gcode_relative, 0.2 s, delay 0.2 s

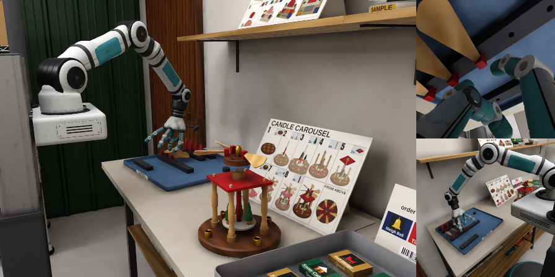R 519 372 79, -25 -3 -97, -96 -14 26, 158, tips 0 28 100, 21 -6 147, 69 94 130, -69 95 129, -21 -7 147. Base. Camera -14 -1262 506, 39 89 -22, 91 -41 -2

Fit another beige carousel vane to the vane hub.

G91 G1 X0.6 Y0.2 Z-13.5
M100 (thumb) 0.0 0.3 -1.0
